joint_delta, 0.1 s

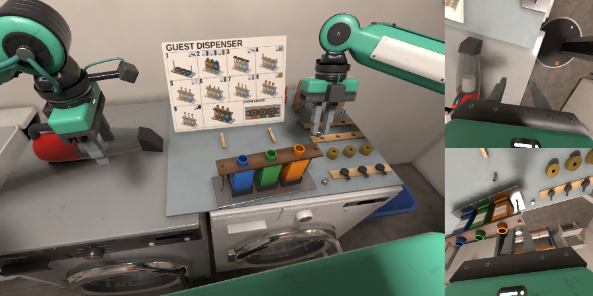R joints 92 64 -84 111 114 -109 -118, 451 -330 201, -39 6 -92, -16 -99 1, 17. L joints 103 45 -84 124 -74 98 -8, 442 158 252, 0 0 -100, -100 -3 0, 54. Torso joints 629. Base. Camera 131 -16 566, 64 -13 -76, -20 -98 0

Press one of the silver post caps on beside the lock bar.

R494513503523506504510491 L499500499499499500499500
